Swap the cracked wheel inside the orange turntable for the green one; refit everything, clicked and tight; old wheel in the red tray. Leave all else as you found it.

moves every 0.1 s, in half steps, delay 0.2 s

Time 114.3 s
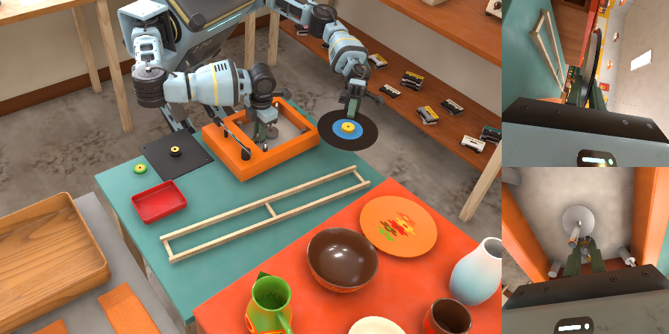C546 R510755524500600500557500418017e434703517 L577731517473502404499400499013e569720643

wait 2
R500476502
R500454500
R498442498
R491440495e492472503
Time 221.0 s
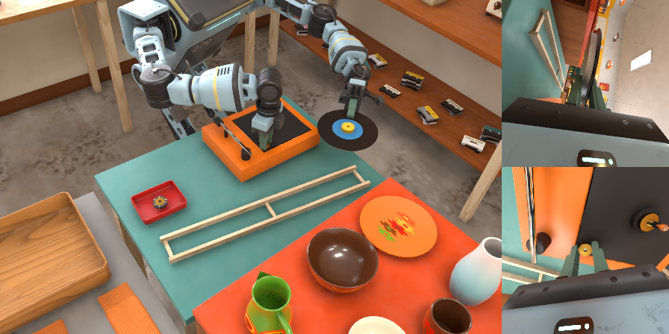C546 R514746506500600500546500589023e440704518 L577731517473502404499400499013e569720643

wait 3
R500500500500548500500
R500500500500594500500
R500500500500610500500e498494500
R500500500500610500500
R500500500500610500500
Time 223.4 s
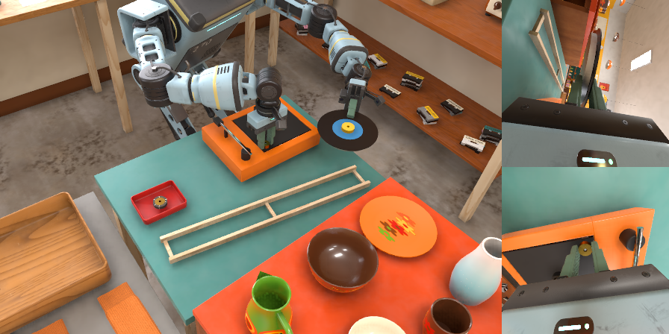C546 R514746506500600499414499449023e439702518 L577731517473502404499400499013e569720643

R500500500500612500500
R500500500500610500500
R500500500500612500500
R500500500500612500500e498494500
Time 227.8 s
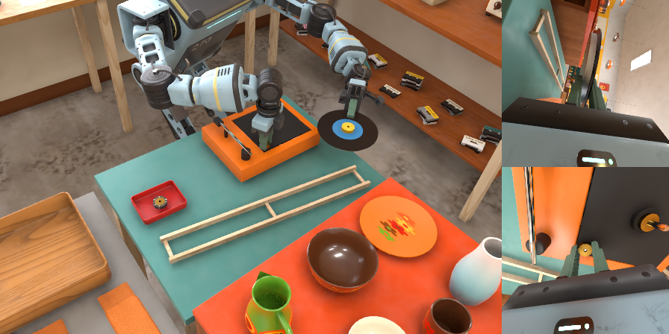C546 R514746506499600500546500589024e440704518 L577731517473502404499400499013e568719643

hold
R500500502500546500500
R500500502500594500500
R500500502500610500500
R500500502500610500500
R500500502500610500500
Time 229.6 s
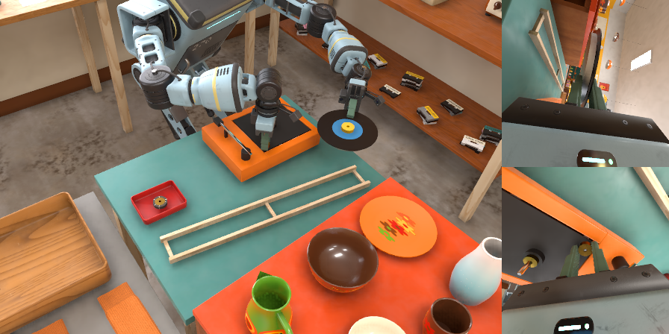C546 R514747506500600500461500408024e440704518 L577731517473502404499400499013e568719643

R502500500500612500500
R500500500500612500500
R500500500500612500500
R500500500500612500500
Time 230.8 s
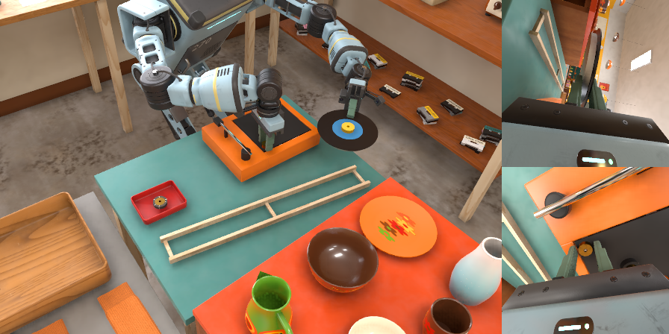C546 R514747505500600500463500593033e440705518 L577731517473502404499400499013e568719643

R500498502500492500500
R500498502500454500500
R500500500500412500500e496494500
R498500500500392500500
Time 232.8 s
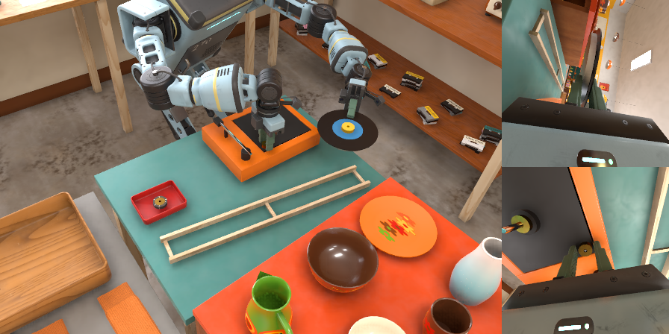C546 R514747506500600500556500417031e440705518 L577731517473502404499400499013e568719643

R500498502500388500500
R498502502500390500500
R498498500500390500500
R498498500500388500500
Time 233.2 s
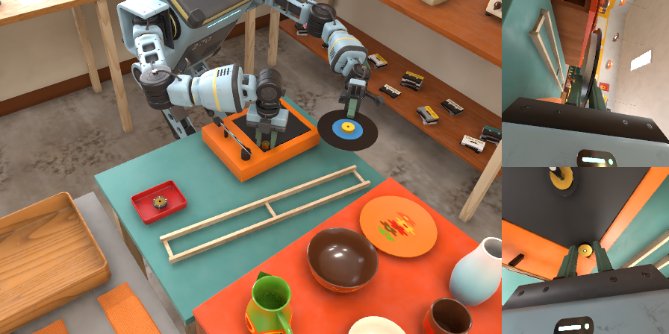C546 R514747506500600501599500486031e440705518 L577731517473502404499400499013e568719643

R500498500500388500500
R500500500500390500500
R500500500500396500500
R500500500498436500500
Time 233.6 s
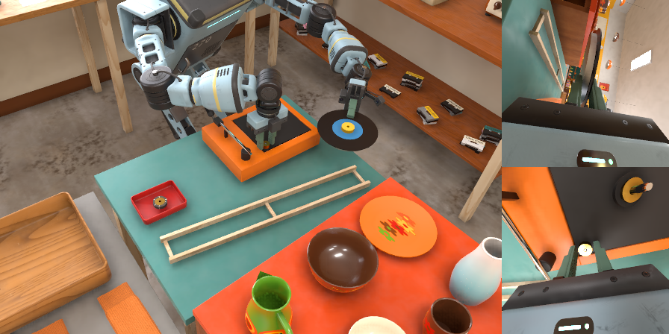C546 R514747506500600501569500572031e440705518 L577731517473502404499400499013e568719643

hold
R500500502500496500500
R500500500500500500469
hold
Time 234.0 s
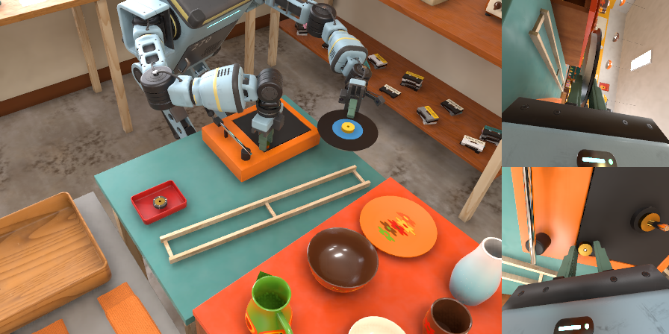C546 R514747505499600500546500589031e440705518 L577731517473502404499400499013e568719643

hold
hold
hold
hold
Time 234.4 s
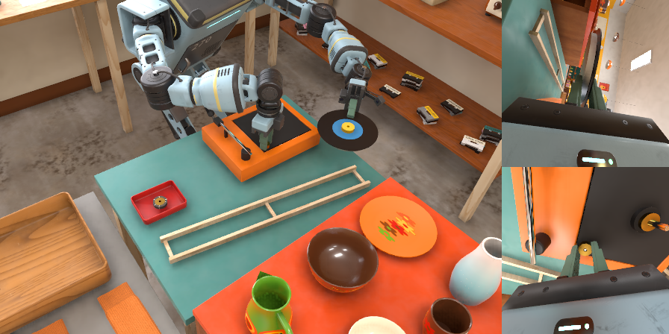C546 R514747505499600500546500589022e440705518 L577731517473502404499400499013e568719643

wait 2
R500500502500546500500
R500500502500592500500e500494500
R500500502500610500500
R500500502500610500500
R500500502500610500500
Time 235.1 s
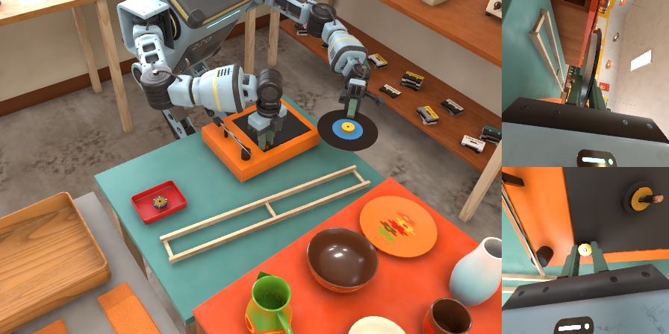C546 R514747505500600500586500552022e440705518 L577731517473502404499400499013e568719643

R500500502500612500500
R500500502500610500500
R502500502500610500500e498496500
R502500502500612500500
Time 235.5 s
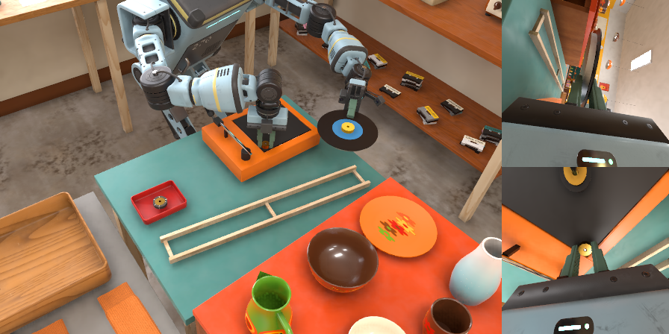C546 R514747505500600500596500471022e440705518 L577731517473502404499400499013e568719643

R502500502500612500500
R502500502500610500500
R502500502500610500500
R502500502500612500500
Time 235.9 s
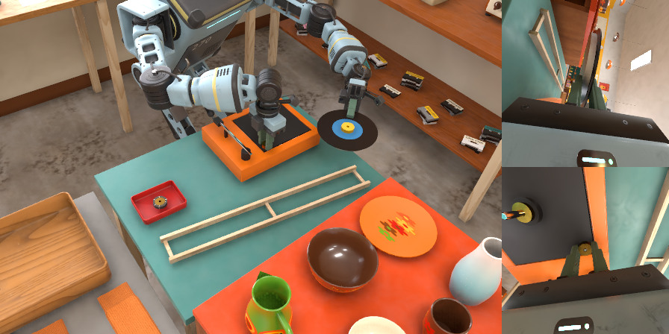C546 R514747505500600500543500410022e440705518 L577731517473502404499400499013e568719643

R504500500500610500500e498494500
R504500500500610500500
R504500500500612500500
R504500500500610500500
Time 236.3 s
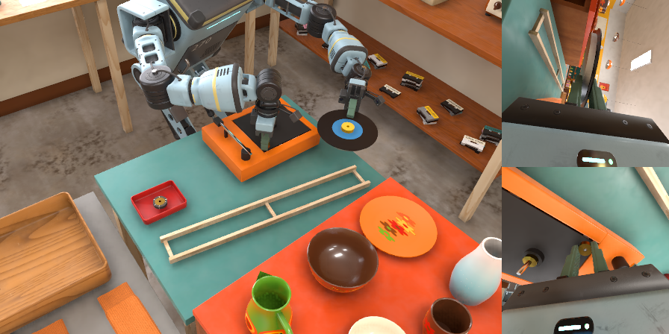C546 R514747506500600500461500408022e440704518 L577731517473502404499400498013e568720643

R502500500498610498500
R502500498498612500500
R502500498500610500500
R502500498500610500500
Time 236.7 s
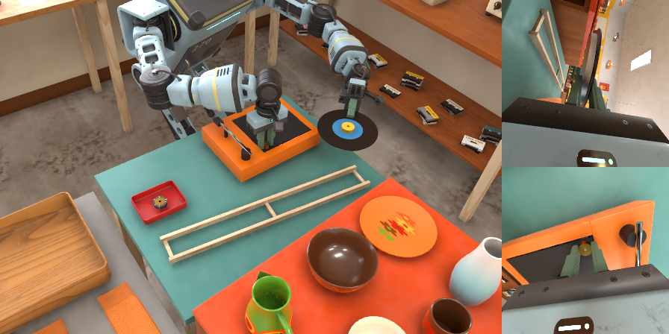C546 R514747506500600500409500458022e440705518 L577731517473502404499400499013e568719643

R502500498498612500500
R502500498500610500500e502494502
R500500498500610500500
R500500498500612500500
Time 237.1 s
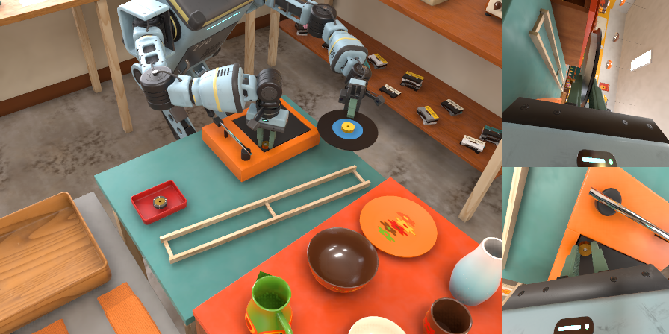C546 R514747506500600500408500539022e440705518 L577731517473502404499400499013e568719643

R500500498500604500510
R500500500500564500509
hold
hold
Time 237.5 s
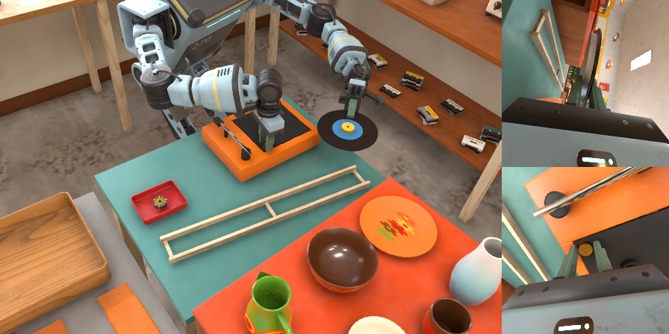C546 R514747505500600500461500592032e440705518 L577731517473502404499400499013e568719642

R500498500500492500500
R500498500500454500500
R500500500500412500500
R500500500500394500500
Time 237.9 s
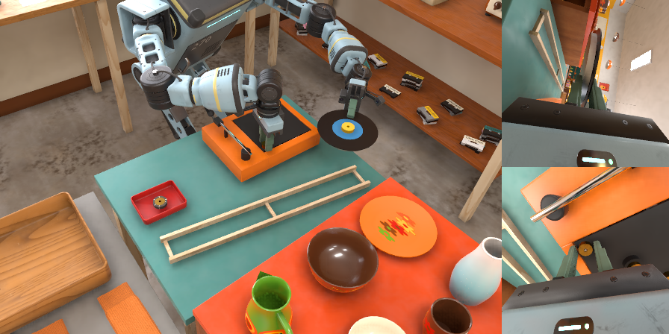C546 R514747505500600500458500591031e440705518 L577731517473502404499400499013e568719642

R500500500500390500500
R500500500498388500500e500494500
R498500500498388500500
R498498502500388500500
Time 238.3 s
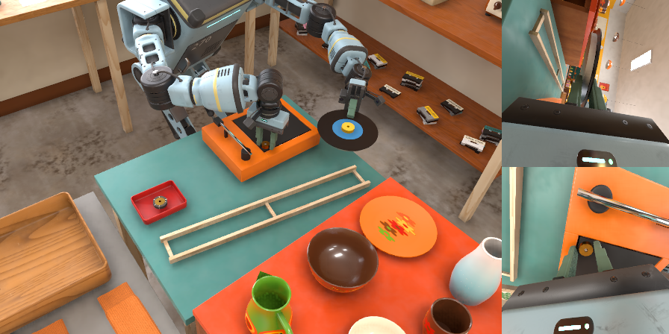C546 R514747505500600500403500524031e440705518 L577731517473502404499400499013e568719643

R500498502500390500500
R500500500500390500500
R500500500500388500500
R500500500500390500500
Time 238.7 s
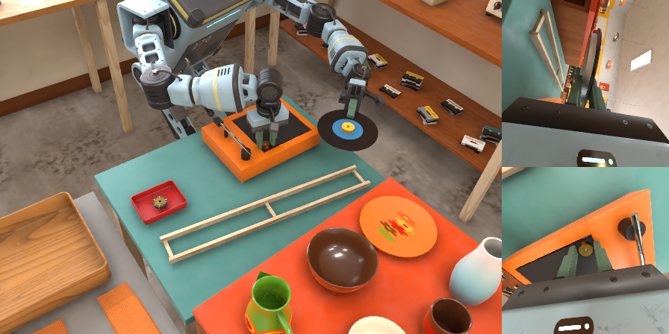C546 R514747505500600499412499453031e440705518 L577731517473502404499400499013e567719642

R500500500500390500500
R500500502500388500500
R500498502502388500500
R498498500502390500500
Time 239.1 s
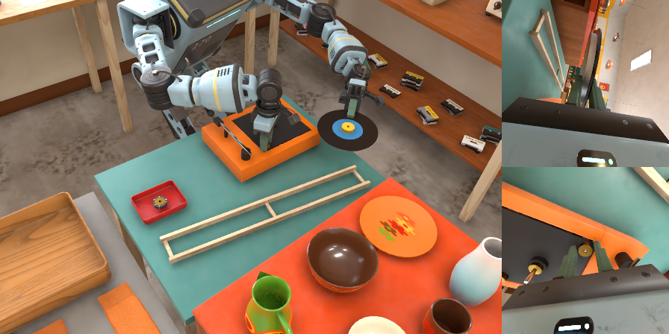C546 R514747505500600499487499401031e440705518 L577731517473502404499400499013e567719642

R498500500500390498500e498494498
R500500500500390498500
R500498500500388500500
R500498502500388500500
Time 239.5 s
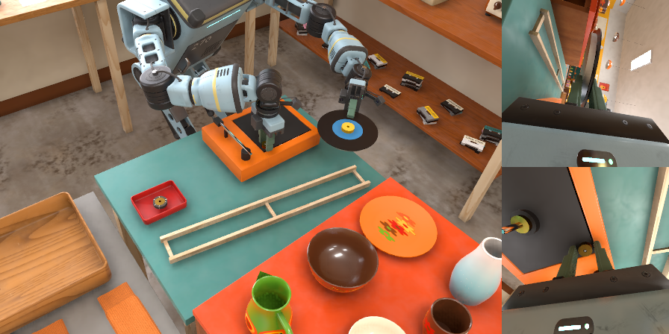C546 R514747505501600500564500423031e440705518 L577731517473502404499400499013e568719642

R500500502500388500500
R498500500500390500500
R498500500500398500500
R500500500500438500500
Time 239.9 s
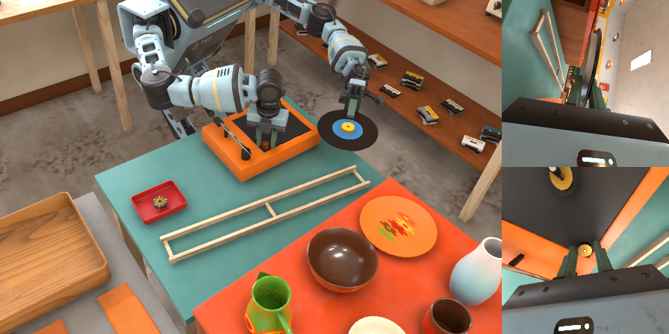C546 R514747506500600501600500497031e440705518 L577731517473502404499400499013e568719643

R500500500500478500500
R500500500
R500500500500500500469
hold
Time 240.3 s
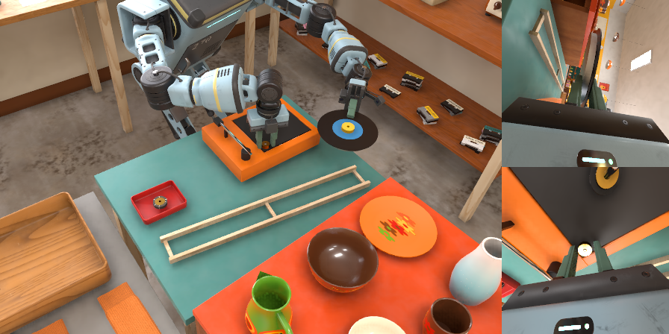C546 R514747506500600501597500525031e440705518 L577731517473502404499400499013e568719643

hold
hold
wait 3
R500500502500508498500
R500500502500544498500
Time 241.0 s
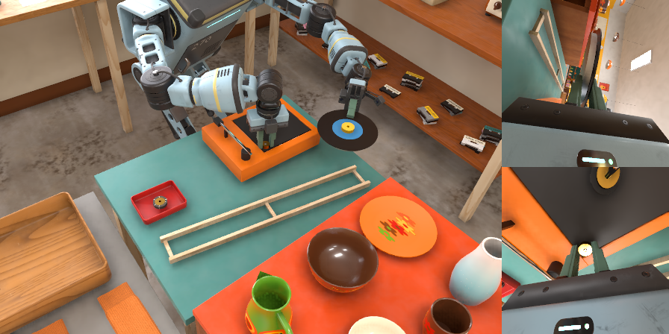C546 R514747505499600501597500525024e440705518 L577731517473502404499400499013e568719642

R502500500500582500500
R502500500500598500500e500496500
R502500500500602500500
R500500500500602500500
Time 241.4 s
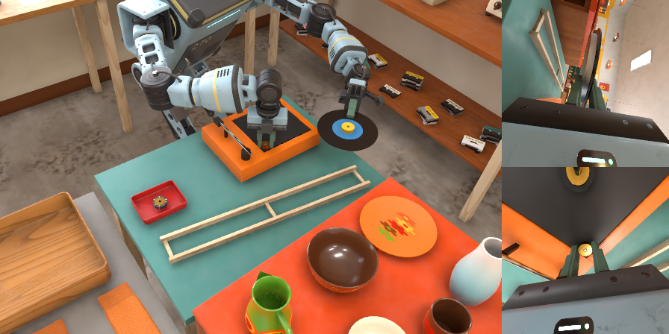C546 R514747505500600501597500475024e440705518 L577731517473502404499400499013e568719643

R500500500500602500500
R500500500500602500500
R500500498500602500500
R500500498500602500500e502494500
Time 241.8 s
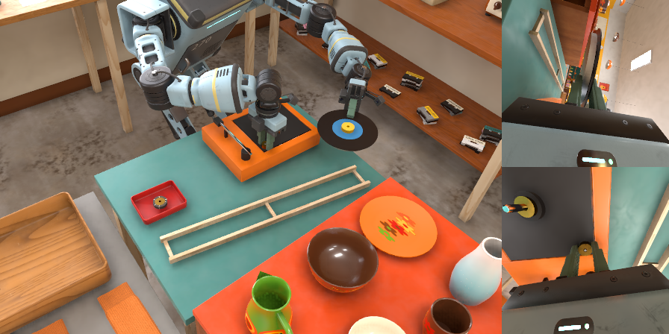C546 R514747505500600500552500414024e439705518 L577731517473502404499400499013e568719643

R500500498500604500500
R500500498500604500500
R500500498500604500500
R500500498500602500500
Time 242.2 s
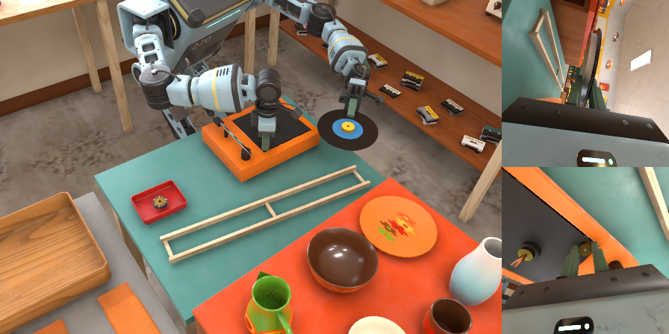C546 R514747506501600500477500403024e439705518 L577731517473501404499400499013e568719643

R500500498500602500500
R498500498500604500500e502494500
R498500498500604500500
R498500498500602500500
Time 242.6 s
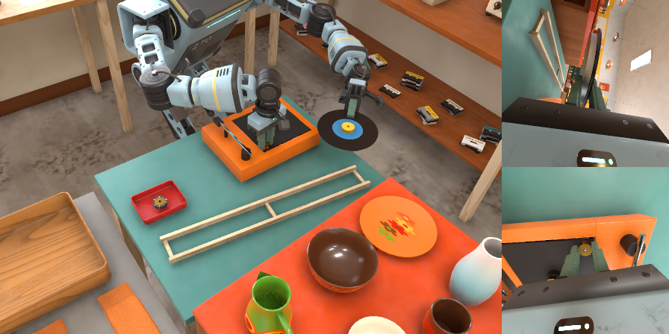C546 R514747506500600499421500439024e439705518 L577731517473502404499400499013e568719643

R498500500500602500500
R498500500500604500500
R498500500500598500500
R498500500500578500500e502494500
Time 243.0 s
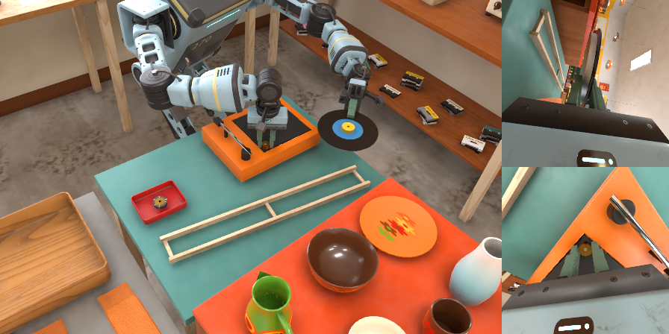C546 R514747506500600499402500521024e440705518 L577731517473502404499400499013e567719642

R498500500500556500500
R498500500500546500500
R498500500500542500500
R498500500500542500500
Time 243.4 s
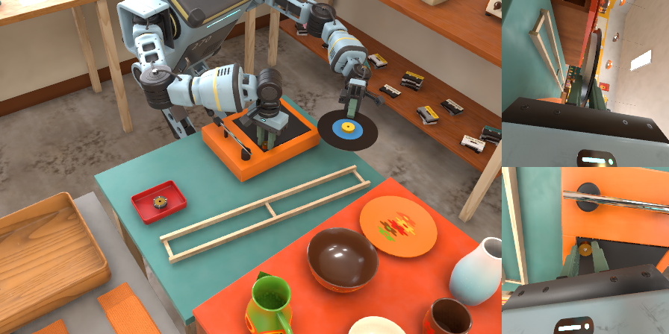C546 R514747506500600499423500564024e440704518 L577731517473502404499400499013e567719642

R498500500500540500500
R498500500500526500500
hold
hold
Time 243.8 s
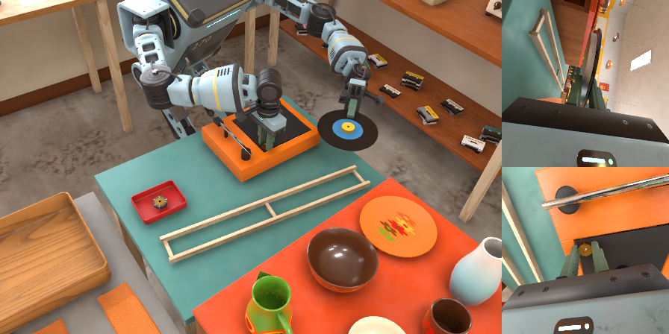C546 R514747505500600499442500582024e440705518 L577731517473502404499400499013e567719642

R498500502500502500512
hold
hold
R500498500
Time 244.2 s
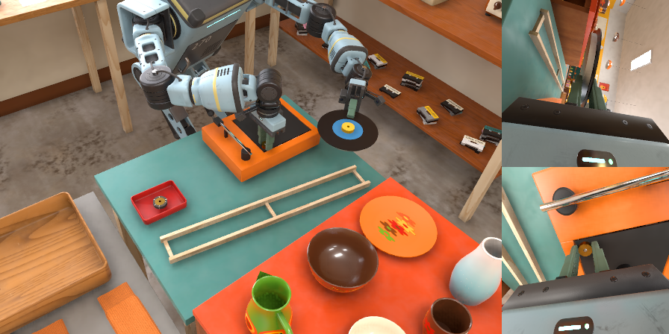C546 R514747506500600499443500582032e440705518 L577731517473502404499400499013e567719642

hold
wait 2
R500474500
R500446500500500500522 L496496502
R500420502 L481496508496504502500
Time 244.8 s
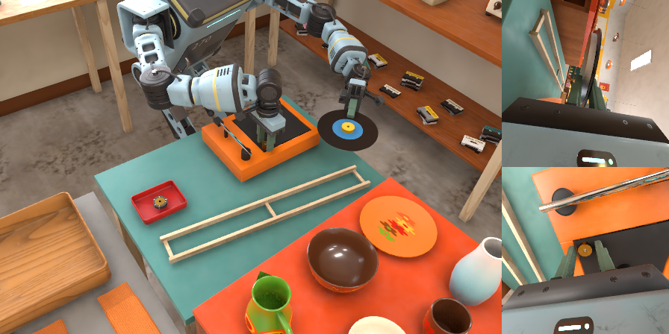C546 R514747506500600500443500582036e440704518 L577731517473502404499400499013e567719642

R494408503500500500534 L464496516496510502500
R471406497e481428506 L446498524496518500500
R445416492500500500519e450420504 L435496530496522500500
R416434490e427452496 L427496533498522500500
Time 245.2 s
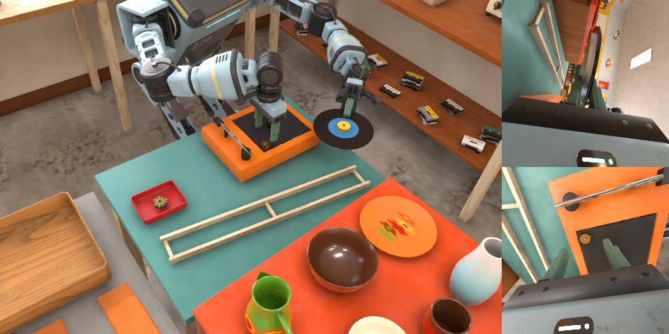C546 R514731506500600499443500582072e441698519 L573731519470501405500400499013e569719645

R402450491500500500513e413478494 L425490535496522500500
R398464488e415496494 L425500535496524502500
R404466489500500502506e421500499 L427498535498524502500
R420472491 L427496535498524500500
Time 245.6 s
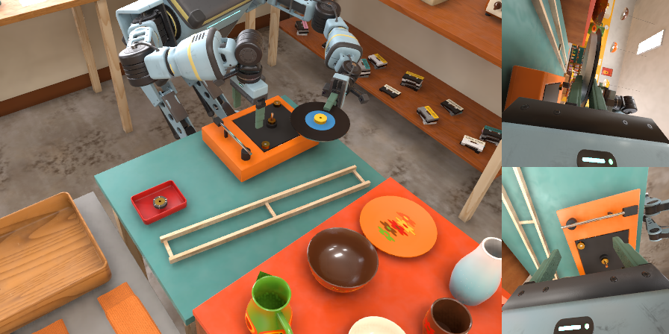C546 R497717504500600499443501582104e426686519 L558731526454500411500400500013e573719650

R441480495 L429498534496522500500
R470488497 L431496532496522502500
R492496499 L439498531498520502500
L451500526498518502500
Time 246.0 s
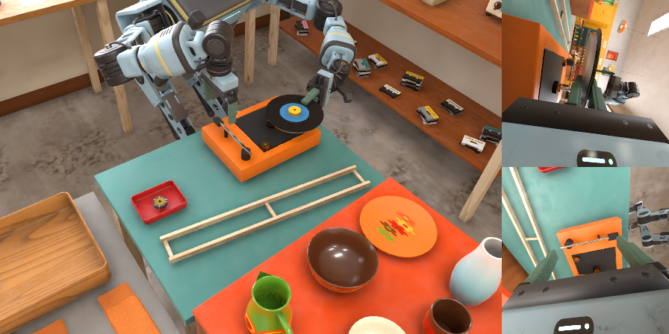C546 R480711502500600500443500582110e412687519 L542731533439500421500400500013e575719653

L466502516496512502500
L479508508498506502500
L489512505
L496510502
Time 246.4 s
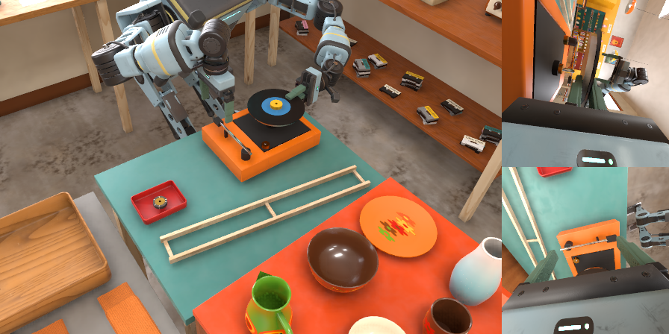C546 R479710502499600500443500582110e411687519 L530732539429499430500400501013e575720654

hold
hold
hold
hold
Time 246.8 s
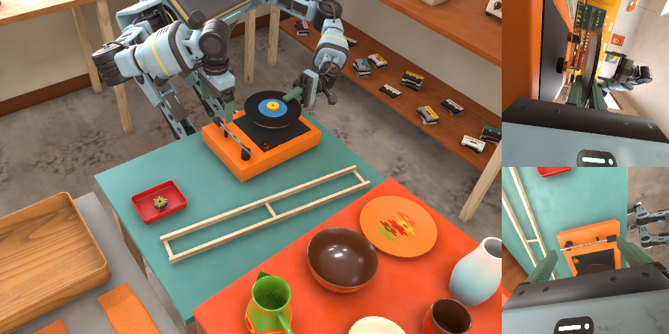C546 R479710502499600500443500582110e411687519 L529734539429500430500400500013e575721654

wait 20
L500500502
L500502502
L500506500
L500508500
L500508500e498502496
L500508500e498502496
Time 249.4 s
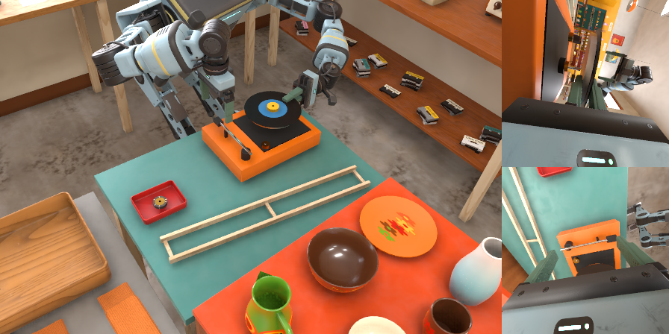C546 R479710502499600500443500582110e411687519 L529735539429500430500400500013e575722654

L500508500e498508498
L500510500e496516498
L500508500e496516498
L500510500e498512498
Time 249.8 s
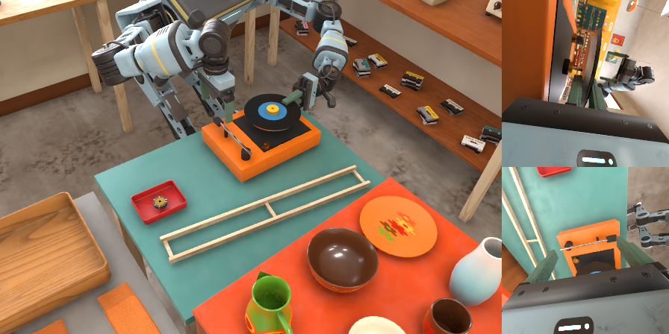C546 R479710502499600500443500582110e411687519 L529737539429500430500400500013e575722654

L500510500
L500508500
L500508500
L500510500498500500500
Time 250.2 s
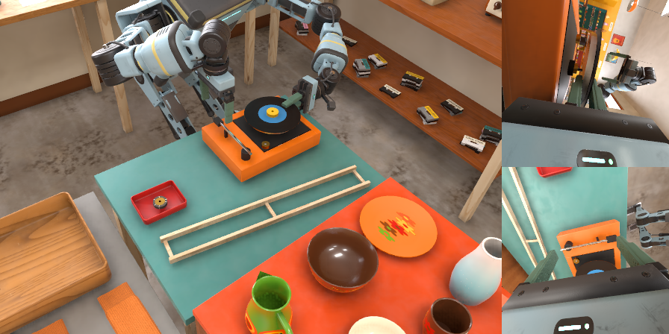C546 R479711502499600500443500582110e411687519 L529740539429500430501400500013e574724653

L500510500500500500500
L500506500500500500500
L500500500
hold
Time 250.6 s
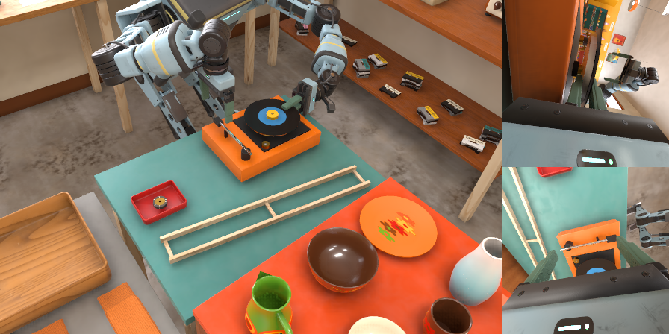C546 R479710502499600500443500582110e411687519 L529743539428501430500400500013e574725653

hold
L500500500500500500510
L500500500500500500507
hold
hold
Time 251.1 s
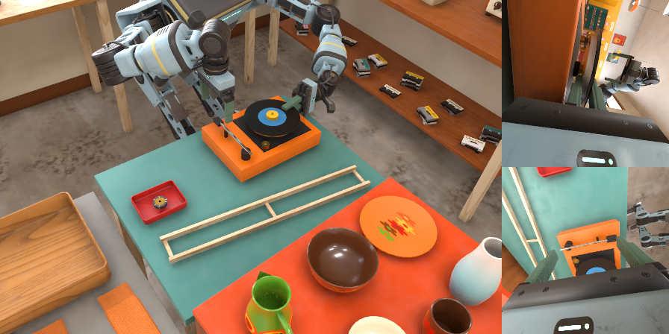C546 R479710502499600500443500582110e411687519 L530743539428501430500400500017e574725653

L502500502
L511500511
L521500522
L527500527
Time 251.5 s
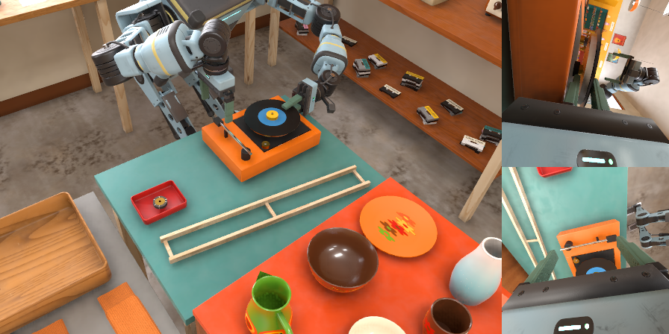C546 R479710502499600500443500582110e411687519 L530743539428500430500400500020e574725653

L529500529
L527500527
L529500529500500500506
L536500536
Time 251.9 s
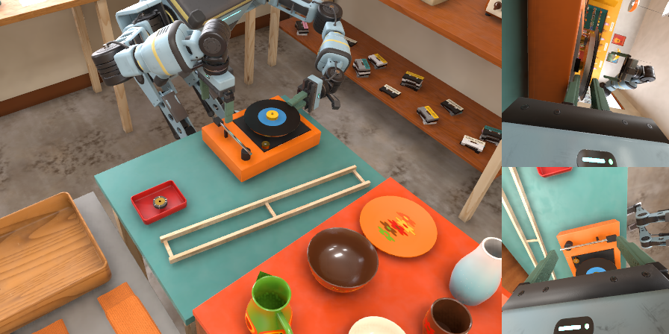C546 R479710502499600500443500582110e411687519 L536743546429500430500400500020e577725660

L543496543500500500529
L543474541
L536448534500502500540e516460536
L523426524500502500537e515448522
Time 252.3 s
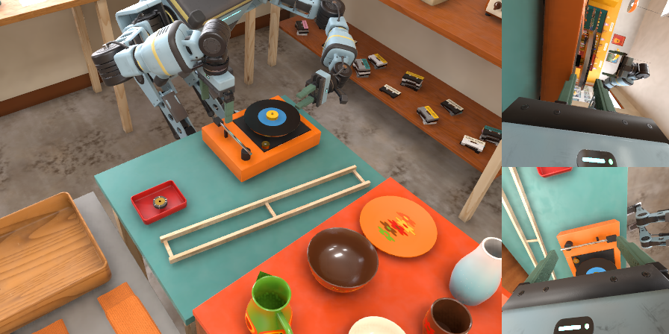C546 R479710502499600500443500582110e411687519 L544742554429500430500400500047e581723669

L512416513500500500540e510448521
L505426507500500500526e507458509
L502442504e503466508
L502472502e501484506
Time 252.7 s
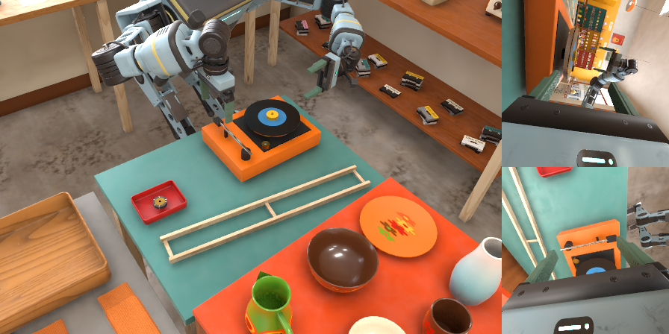C546 R479710502499600500443500582110e411686519 L549726558429500430500400500105e584712673

R500500500 Le500494500
L500502500
hold
hold
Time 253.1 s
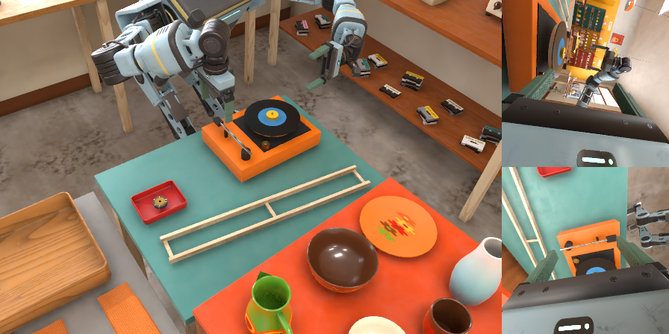C546 R479710502499600500443500582110e411686519 L549720559428500430500400500109e584710674

hold
hold
hold
hold
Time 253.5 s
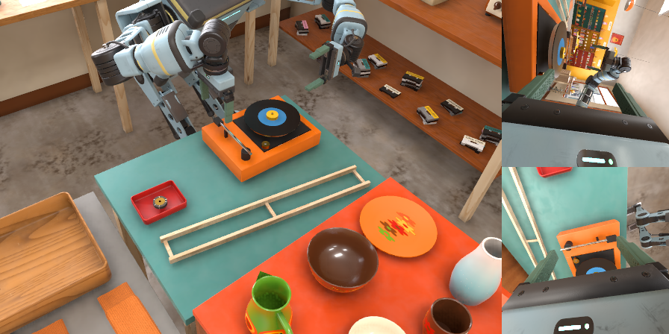C546 R479710502499600500443500582110e411686519 L549720559428500430500400500109e584710674

hold
hold
hold
hold
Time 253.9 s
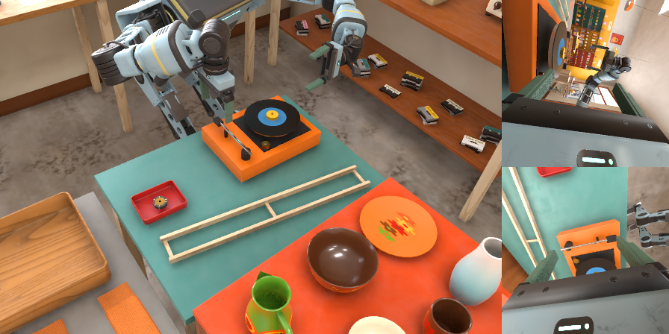C546 R479710502499600500443500582110e411686519 L549720559428500430500400500109e584710674

done
